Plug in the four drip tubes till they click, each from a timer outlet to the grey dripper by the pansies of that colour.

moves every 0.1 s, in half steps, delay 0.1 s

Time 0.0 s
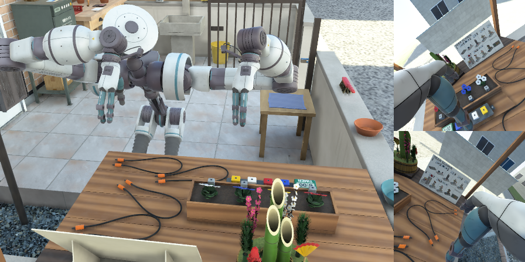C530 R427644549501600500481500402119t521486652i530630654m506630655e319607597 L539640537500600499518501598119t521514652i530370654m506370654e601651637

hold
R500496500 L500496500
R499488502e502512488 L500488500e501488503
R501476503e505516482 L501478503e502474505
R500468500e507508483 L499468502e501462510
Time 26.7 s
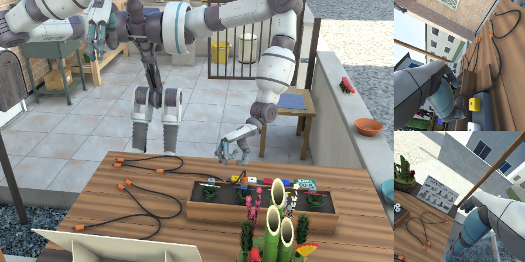C530 R427588549500600500481500402119t521486652i530630654m506630655e328580593 L533700540492582443592528529018t524469633i526415635m509446593e590567629

L424512543542472518500e498500495
L417516544542472518500e495508484
L412516541540472519500e478498456
L412518537536472517500e454482425
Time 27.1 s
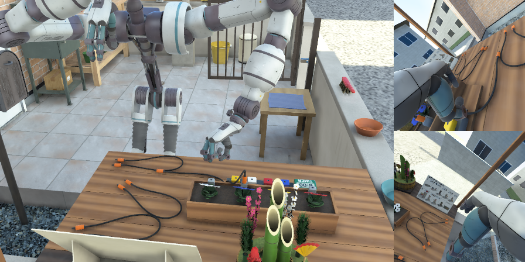C530 R427588549500600500481500402119t521486652i530630654m506630655e327580593 L516703550490595470578526556018t524469633i526415635m509446593e589566627

L412518532534472514500e434472408
L405524533532470513500e414476390
L395528534532464513500
L391532534529458513500
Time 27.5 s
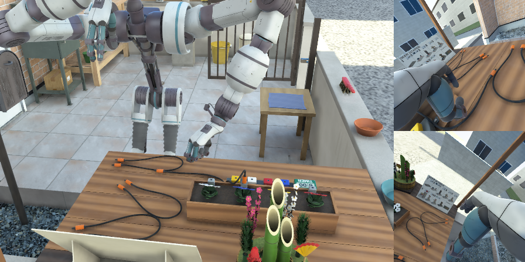C530 R427589549500600500481500402119t521486652i530630654m506630655e327580593 L497708560483598493562516577018t524469633i526415635m509446593e574561607

L392540535526456514500e410534397
Re501506498 L409542530518456512500e430554419
L429540526511458508500e441564432
L456536522506464506500e460558451
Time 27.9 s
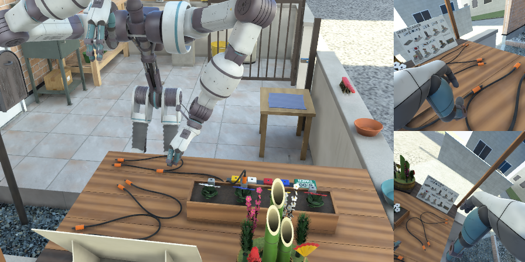C530 R426588549500600500481500402119t521486652i530630654m506630655e327580593 L473716568474596506533503594018t524469633i526415635m509446593e553566584

L475520512502474505500e462538466
L487512507498486504500e461518472
L494510506499494502500e474508481
Le489502494
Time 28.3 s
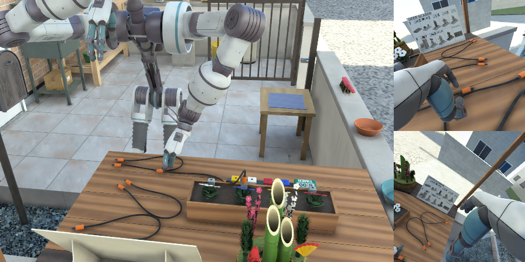C530 R427588549500600500481500402119t521486652i530630654m506630655e328581593 L467721572469595504513501599018t524469633i526415635m509446593e543575576

hold
hold
hold
Li500501500
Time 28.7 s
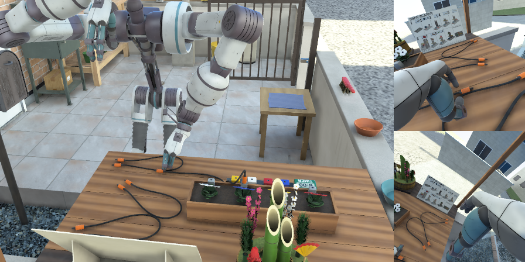C530 R427588549500600500481500402119t521486652i530630654m506630655e328580593 L466722571469595503512501599018t524469633i526415635m509446593e542575575

L499502497t500496501i501505500
L498504492
L498506492t500496500i500504500
L498508492501498503500i500502500
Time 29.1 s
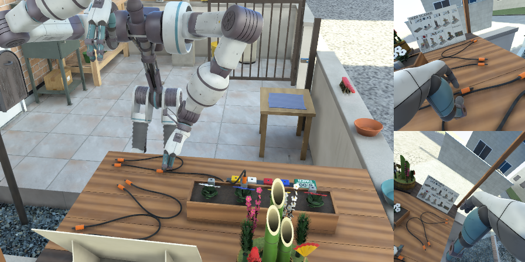C530 R427588549500600500481500402119t521486652i530630654m506630655e328581593 L466722571469595503512501599013t524466634i526419635m509446593e542575575

L498508492t500498500
L496506491t500502500
L495506493499500502500t500499499i500504499m500500499
L497506494t500499500i500501500m500500501
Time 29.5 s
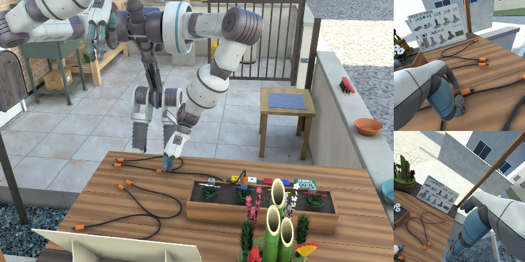C530 R427588549500600500481500402119t521486652i530630654m506630655e328581593 L465724569468595503512501599010t524464633i526421635m509446593e542577574

L498508495t500498499i500502499m500499500
L498510495t500499500i500498500m500500501e512514502
L499510497e520518506
L501510498
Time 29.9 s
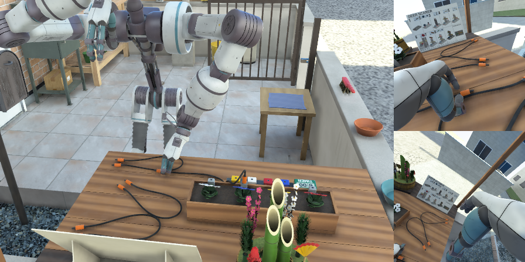C530 R427588549500600500481500402119t521486652i530630654m506630655e328581593 L465725568467594503512501599008t525463633i526423635m509446593e542579574

L499508497499498502500
L499512502
L499512502
L500512500
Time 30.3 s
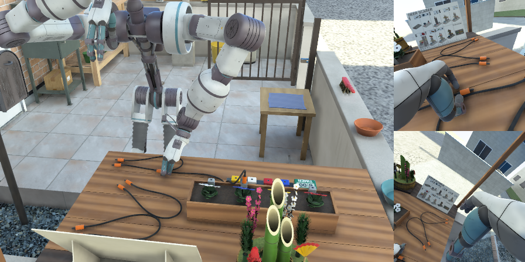C530 R427588549500600500481500402119t521486652i530630654m506630655e328581593 L465728568467594503511501599009t525463633i526421635m509446593e544582574

L500512500
L500498500
Lt499500502
L499500497
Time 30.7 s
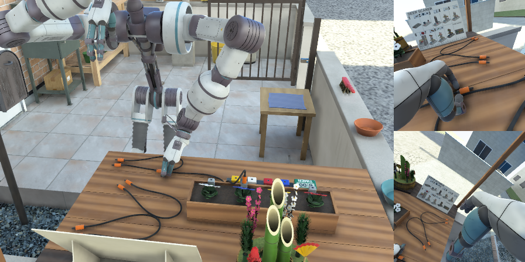C530 R427588549500600500481500402119t521486652i530630654m506630655e328581593 L465728568467594502511501599008t525462632i526421635m509446593e544583574

hold
hold
hold
L500504500
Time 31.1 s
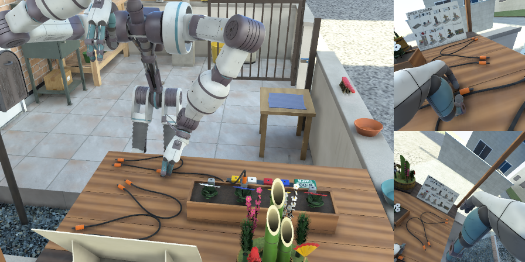C530 R427588549500600500481500402119t521486652i530630654m506630655e328581593 L464728568467594502511501599008t524462633i526421635m509446593e544583574

L501508498t500496500i500504500
L500506500
Lt499501500i500505500
L500506500i500505500
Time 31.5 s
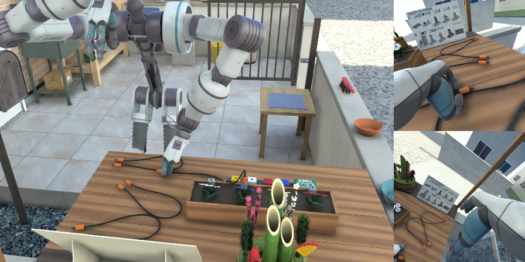C530 R427588549500600500481500402119t521486652i530630654m506630655e328581593 L465728568467594503511501599005t525460633i526424635m509446593e544583574

hold
L502504501i500505500
L503502504t499499501i500501499m500500499
Lt500495500i501504498m500500497
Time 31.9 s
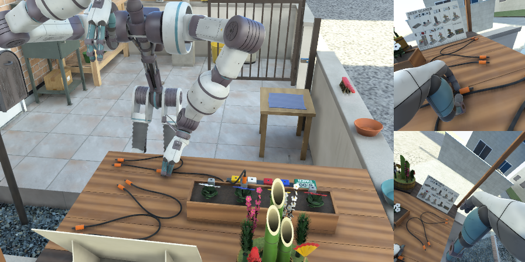C530 R427588549500600500481500402119t521486652i530630654m506630655e328581593 L464729568467594502511501599003t525461632i527429635m509446593e544584574

Lt500490498i501508496m500501496
L501504503t500488496i502511495m500500496
Li502510496m500500496
Lt501489496m500500496
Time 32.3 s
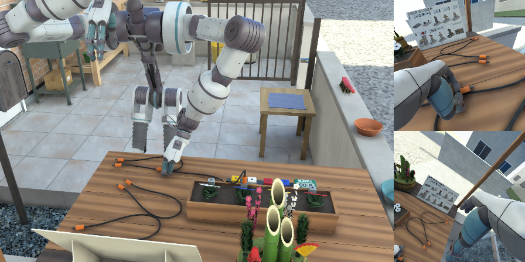C530 R427588549500600500481500402119t521486652i530630654m506630655e328581593 L465729569467594502511501599000t525456632i528433633m509446589e544584574

Lm500500496
Li501510495m500500496
Lt500489495m500500496
hold
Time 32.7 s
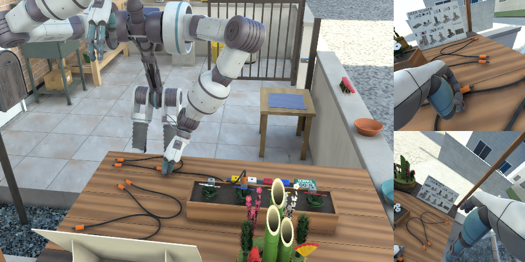C530 R427588549500600500481500402119t521486652i530630654m506630655e328581593 L465729569467594502511501599000t525456632i528434634m509446584e544584574

L498502499t500490496i501508496e484494491
L495500497501496498500t500496498i501501499m500500503e453482477
L493496496501494498500t499503500i499492501m500500509e434476471
L492494494500494500500t499506501i498488501m500499511e444478477
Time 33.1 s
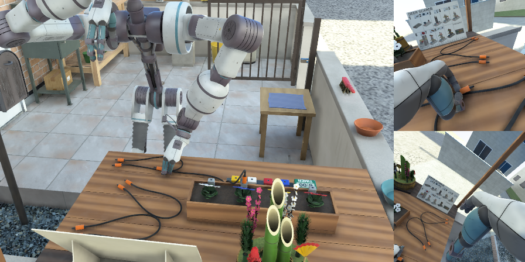C530 R427588549500600500481500402119t521486652i530630654m506630655e328581593 L465729569467594502510501600000t525456632i528433634m509446582e540582572

L496494495t499507501i498489501e464486487
L498496499500498500500t500504501i499495501m500500503e480494494
Li500499500m500500501
hold
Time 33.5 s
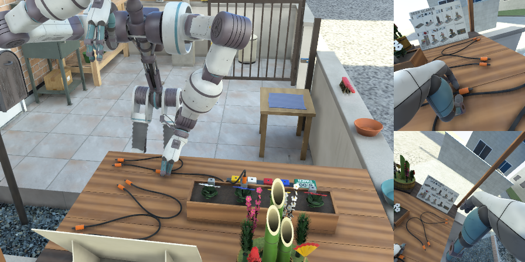C530 R426588549500600500481500402119t521486652i530630654m506630655e328581593 L463727568467594501507501600009t524462633i526421635m509446593e532579569

hold
hold
L500500500
Lt500496500i500503500
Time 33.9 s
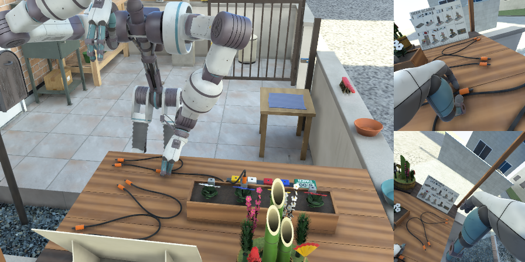C530 R427588549500600500481500402119t521486652i530630654m506630655e328581593 L463728568467594501506501600009t524463633i526421635m509446593e532579569

L502504501t500494500i501505500
L500506500
L499504502t500497500i501505500
Lt500498500i500505500
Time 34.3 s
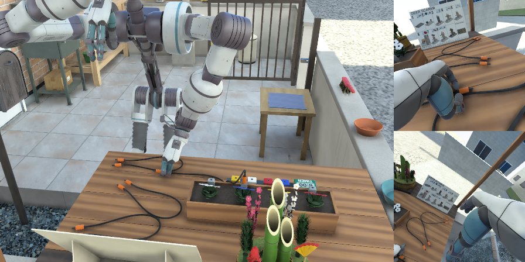C530 R427588549500600500481500402119t521486652i530630654m506630655e328581593 L464728568467594501506501600002t524458633i527425635m509446593e532580569

Lt500497500i499500500
L501502503t500497500e510506503
Lt500496500
L501502503t500496500
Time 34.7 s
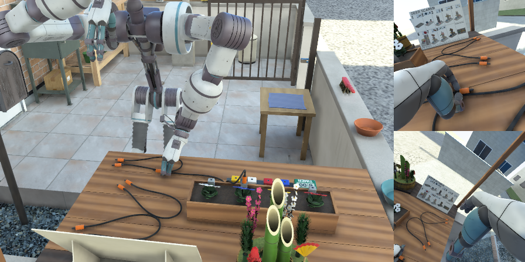C530 R427588549500600500481500402119t521486652i530630654m506630655e328581593 L464728568467594501506501600000t524456634i527426636m509446593e533580569

Lt500496500
L499502502t500496499
Lt500498498i501503498m500500499
Lt500495497i501507497m500500497
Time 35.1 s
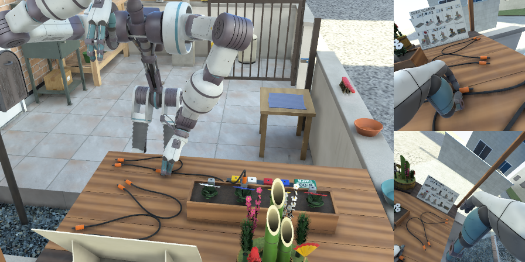C530 R427588549500600500481500402119t521486652i530630654m506630655e328581593 L464728569467594501506501600000t524453634i526425636m509446593e533580569

Lt501491495i502511495m500501496
Lt502488494i502512495m500500496
Lt501491495i501508496m500500496
Lt501495497i501504498m500500496
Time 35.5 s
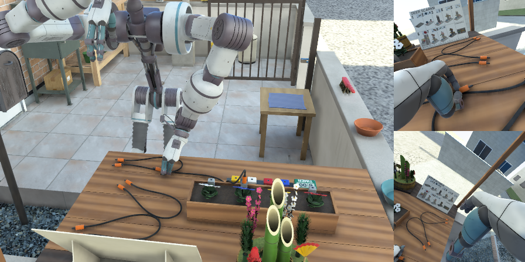C530 R427588549500600500481500402119t521486652i530630654m506630655e328581592 L464728569467594501506501600000t524452633i527429634m509446589e533580569

Li501504499m500500496
Lm500500496
Lt500496498i500503499m500500498
Lt500501499i500499499m500500502
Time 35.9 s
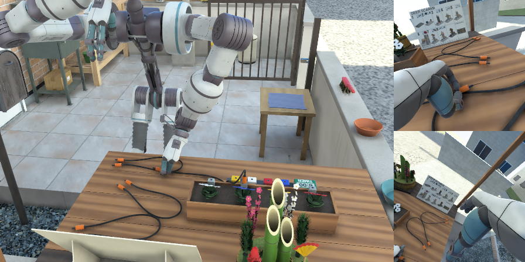C530 R427588549500600500481500402119t521486652i530630654m506630655e328581592 L464728569467594501506501600000t524452633i527428635m509446584e533580569

Lt500509500i499493500m500500507
Lt500512501i499491501m500500508
Lt500510501m500500507
hold
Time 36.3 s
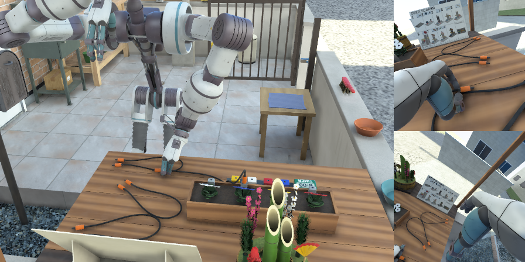C530 R427588549500600500481500402119t521486652i530630654m506630655e328581592 L464728569467594501507501600005t524460633i526422635m509446590e533580569

hold
hold
L500498500499498502500
L502492501499494506500e535510514
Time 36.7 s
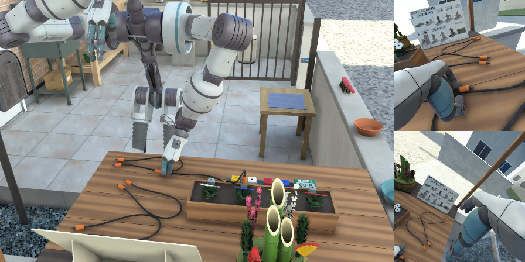C530 R427588549500600500481500402119t521486652i530630654m506630655e328581592 L464728569467594501507501600012t524464633i526419635m509446593e533580569

L502488501501488512500e563518527
L502484501501486514500e576524536
L500484500501486514500e558524531
L497490496501488512500e533516518
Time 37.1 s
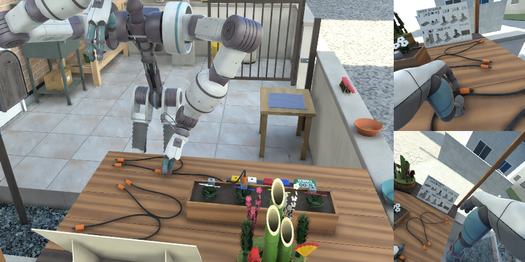C530 R427588549500600500481500402119t521486652i530630654m506630655e328581593 L463726569460592499499501600012t524464633i526419635m509446593e544584574

L489494492500492509500e507510504
L484500487500496504500e482498488
L486504488e467492480
L493502492e475494487
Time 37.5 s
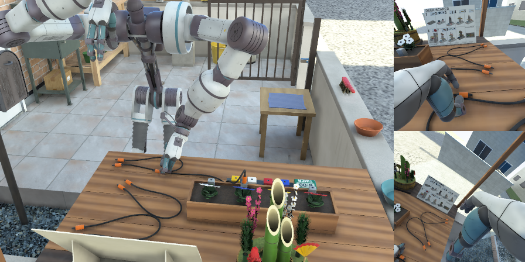C530 R427588549500600500481500402119t521486652i530630654m506630655e328581593 L461724567454589497493500600012t524464633i526419635m509446593e546585575

hold
hold
hold
hold
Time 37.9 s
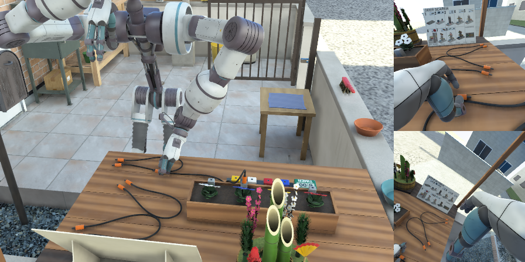C530 R427588549500600500481500402119t521486652i530630654m506630655e328581592 L460724566454589497493500600012t524464633i526419635m509446593e543584573

L498500499t500498500i500501500
L498502499500508500500t500498499m500500499e518502509
L498502499500516500500t500494498i500505498m500500497e536510522
L499504497500520500500t500501500i500501500m499500500
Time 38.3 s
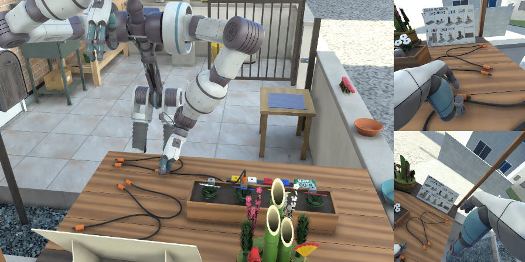C530 R426588549500600500481500402119t521486652i530630654m506630655e328581593 L460724566454589498495500600010t524463633i526420635m509446593e544585574

L498504499500520500500t500497499i500504499m500500499e518500512
L496500495500522500500t500503501i500499501m500500502
L496502495502520501500t500501501
L496506498502516501500
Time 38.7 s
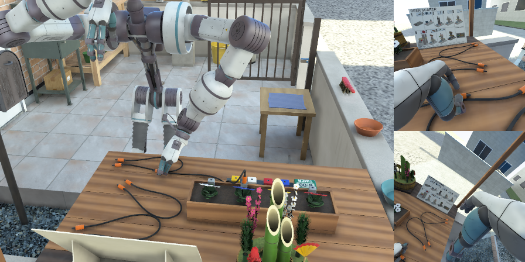C530 R427588549500600500481500402119t521486652i530630654m506630655e328580593 L460725566455589504510500600006t524461632i526423635m509446592e549584577

L500508500500512500500
L501510498
L500510500
L500510500
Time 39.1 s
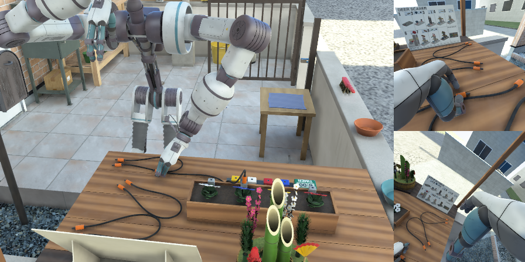C530 R427588549500600500481500402119t521486652i530630654m506630655e328581593 L459727566456589509519500598009t524462633i526421635m509446593e550585577

L500510500
L500500500
hold
hold
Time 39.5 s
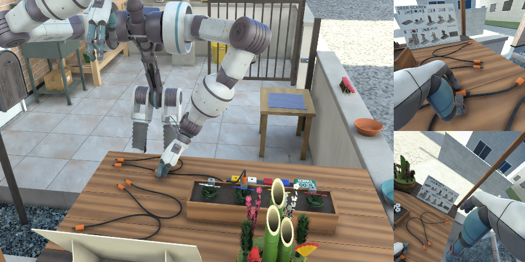C530 R427588549500600500481500402119t521486652i530630654m506630655e328581593 L459728566455589509519500598008t525462633i526421635m509446593e550586577

hold
hold
hold
L499504497t500499500i500501500
L498506499t499496500i500504500
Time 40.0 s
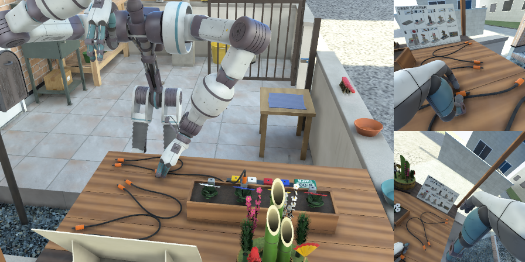C530 R427588549500600500481500402119t521486652i530630654m506630655e328581593 L459728566455589509519500598008t524462633i526421635m509446593e550586577

L500504500t499500500i500505500
L500504500t500501500i501505500
Li501505500
L500504500i501505500
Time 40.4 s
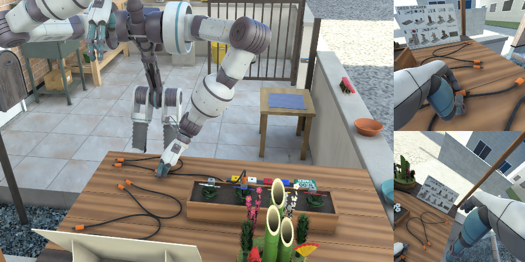C530 R427588549500600500481500402119t521486652i530630654m506630655e328581593 L459728566455589509519500598005t525461632i527426635m509446593e550586577

Li500505500
L501502503i500505500
L501502503i500502500
Lt500495500i501504498m500500498
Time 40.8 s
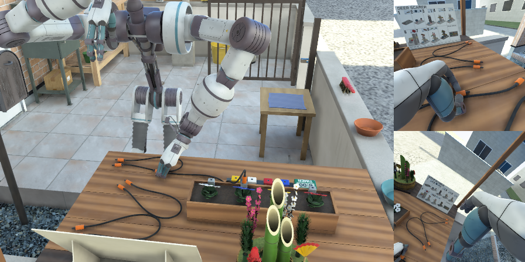C530 R427588549500600500481500402119t521486652i530630654m506630655e328581593 L459728566455589509519500598003t525462632i527432636m509446593e550586577

L501502503t500490498i502508495m500501496
Lt500487496i502512493
Lt500487495i502513492m500500496
L499504502t501487495m500500496
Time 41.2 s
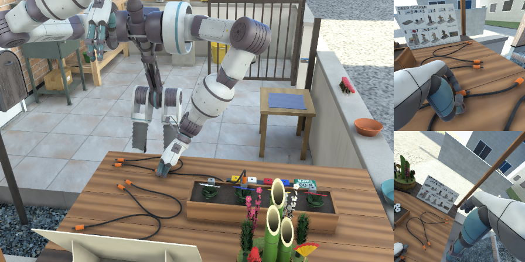C530 R427588549500600500481500402119t521486652i530630654m506630655e328581593 L460728566455589509519500598000t525460633i527432636m509447590e550586577

Lm500500496
Lt501487495i503514492m500500496
Lm500500496
hold
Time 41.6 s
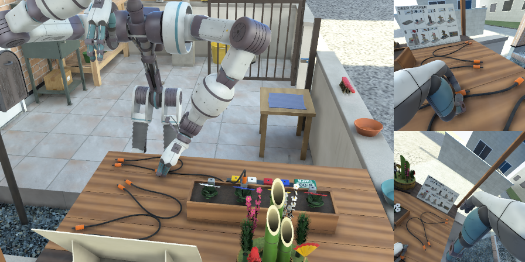C530 R427588549500600500481500402119t521486652i530630654m506630655e328581593 L460728567455589509519500598000t525460633i527432636m509446585e550586577

L500504500i503513493m500500497
L499500497t500489496i502512494m500499497
L500498491t500490496i500511494
L500498479t500490496m500498498
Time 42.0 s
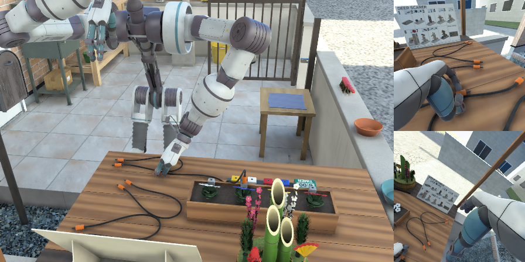C530 R427588549500600500481500402119t521486652i530630654m506630655e328581593 L460728567455589509519500598000t525460633i530432637m509446581e550586577

L500500470t501490496
L500500470t501493498i502508496
L499500477t500495498i501506497
L500504484m500500501
